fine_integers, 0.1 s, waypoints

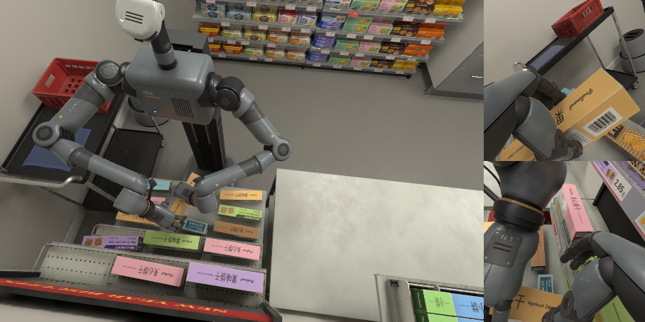R 474 64 309, -37 -1 -93, 49 85 -20, 76, tips 16 0 124, 28 92 125, 6 93 125, -17 93 121. L 363 70 239, -14 -19 -97, 27 94 -22, 47, tips 17 -12 124, 26 -75 125, 6 -76 124, -15 -77 121. Base. Camera 662 366 1254, -44 -7 -89, -18 98 1
47416,6391,30922,-7636,-26667,1552,7639,1616,2,12372,2773,9246,12507,560,9336,12508,-1669,9256,12077,36279,6956,23925,-4400,-29765,3190,4659,1658,-1236,12360,2611,-7521,12485,560,-7570,12429,-1526,-7674,12080,0,0,0

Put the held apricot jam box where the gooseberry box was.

44252,5159,29571,-4239,-27613,1257,7647,1629,4,12374,2815,9327,12504,560,9356,12509,-1716,9272,12077,36295,6980,23915,-4272,-29755,3169,3195,1725,-2931,12164,2711,-6721,12385,560,-7036,12310,-1532,-7451,12063,-63,0,0
